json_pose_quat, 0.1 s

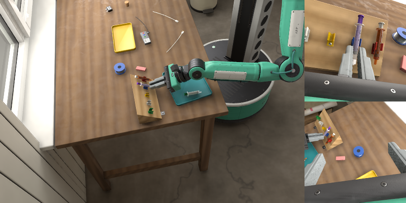R 581 -257 331, 66 41 -63, 55 -83 4, 110. L 681 32 52, 70 -61 -37, -61 -78 13, 9. Camera 1179 691 1117, -34 -46 -82, -71 69 -10
{"right": {"position": [0.581, -0.257, 0.331], "rotation": [0.106, -0.860, -0.270, -0.419], "gripper": 0.110}, "left": {"position": [0.681, 0.032, 0.052], "rotation": [0.231, 0.794, -0.237, 0.510], "gripper": 0.009}}

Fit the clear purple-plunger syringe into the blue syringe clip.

{"right": {"position": [0.581, -0.258, 0.331]}, "left": {"position": [0.683, 0.030, 0.047], "rotation": [0.231, 0.794, -0.237, 0.509], "gripper": 0.006}}
